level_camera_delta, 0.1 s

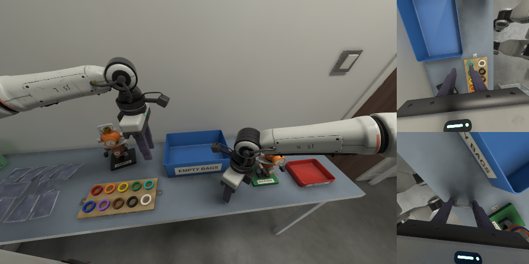R 124 494 237, -1 100 0, 65 1 76, 60. L -174 351 313, 0 100 0, 12 0 -99, 40. Base. Head 13 40. Camera 529, 0 64 77, 100 0 0

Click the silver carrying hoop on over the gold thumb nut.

R501451500500500500488 L500500500 B500500500
